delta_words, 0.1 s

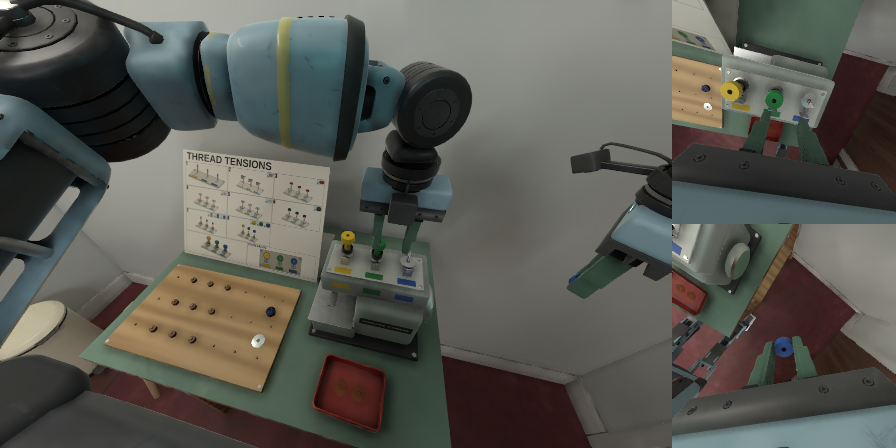R 334 254 174, 0 100 1, 82 0 58, 25. L 92 270 260, 0 100 0, 97 0 -23, 37. Base. Head 13 41. Camera 505, 0 66 75, 100 0 0

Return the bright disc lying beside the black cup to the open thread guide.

R right 0 tipaway 0 close 6 L left 51 up 1 near 13 tipaway 0 B500500500 E499500
